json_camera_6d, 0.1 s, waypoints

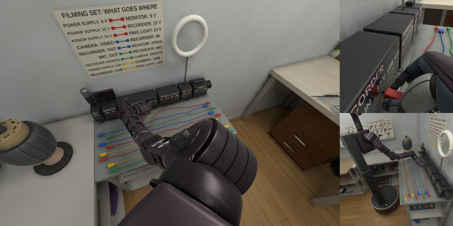R -155 -36 843, -18 -1 98, 95 -26 17, 7, tips 13 27 104, 13 54 105, 5 38 52, -9 36 47, -18 35 42. Base. Head -59 52. Camera 697, 0 -61 -79
{"arm": {"position": [-0.155, -0.036, 0.843], "rotation": [-0.255, -0.965, -0.060, 0.951, -0.262, 0.167], "gripper": 0.007, "thumb": [0.013, 0.027, 0.104], "index": [0.013, 0.054, 0.105], "middle": [0.005, 0.038, 0.052], "ring": [-0.009, 0.036, 0.047], "little": [-0.018, 0.035, 0.042]}, "base": [0.000, 0.000, 0.000], "head": [-1.038, 0.908]}

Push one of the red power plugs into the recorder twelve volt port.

{"arm": {"position": [-0.149, -0.026, 0.834], "rotation": [-0.255, -0.965, -0.060, 0.951, -0.261, 0.167], "gripper": 0.007, "thumb": [0.013, 0.027, 0.104], "index": [0.013, 0.055, 0.105], "middle": [0.005, 0.038, 0.052], "ring": [-0.009, 0.036, 0.047], "little": [-0.018, 0.035, 0.042]}, "base": [0.000, 0.000, -0.001], "head": [-1.026, 0.909]}
